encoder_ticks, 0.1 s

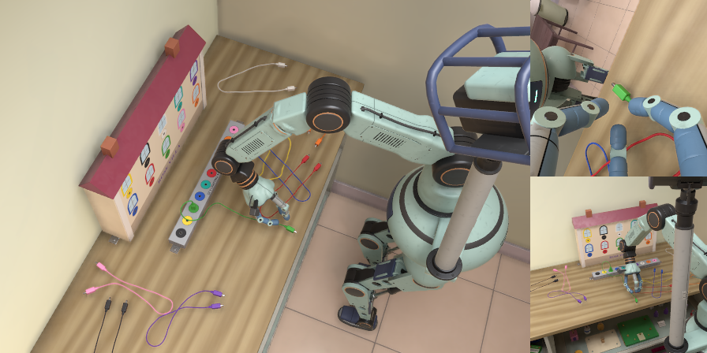R joints -17 53 85 14 76 16, 357 189 850, -68 8 -73, 73 -9 -68, 25, tips 0 -20 147, 18 10 147, -18 10 147. Torso joints 288. Base. Camera 181 937 2420, 15 -47 -87, -93 -37 4
1856,2646,3014,2213,2916,2230,25,0,-20,147,18,10,147,-18,10,147,288,0,0,2048

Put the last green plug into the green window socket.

1854,2645,3018,2214,2911,2229,25,0,-20,147,18,10,147,-18,10,147,288,0,0,2048
